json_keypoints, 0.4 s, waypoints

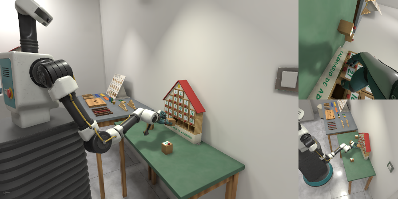R 628 -355 91, 76 -50 -41, 55 83 0, 40, tips 15 19 124, 24 74 125, 7 74 125, -10 42 56, -22 42 51. Base. Camera -277 -869 506, 78 58 -24, 59 -81 -2
{"arm": {"points": [537.0, -294.5, 140.2, 611.7, -380.1, 91.3, 644.9, -330.0, 91.1], "thumb": [15.4, 19.0, 124.4], "index": [23.7, 74.1, 125.2], "middle": [6.8, 74.2, 125.0], "ring": [-9.6, 42.0, 55.8], "little": [-21.8, 41.7, 50.7]}, "base": [0.0, 0.0, 0.000]}

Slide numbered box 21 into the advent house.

{"arm": {"points": [538.7, -293.7, 137.4, 617.4, -373.4, 88.5, 642.3, -335.7, 88.2], "thumb": [16.5, 35.8, 121.4], "index": [23.2, 65.8, 124.3], "middle": [6.5, 66.0, 123.0], "ring": [-9.7, 42.2, 55.6], "little": [-21.5, 41.7, 50.6]}, "base": [0.0, 0.2, 0.000]}
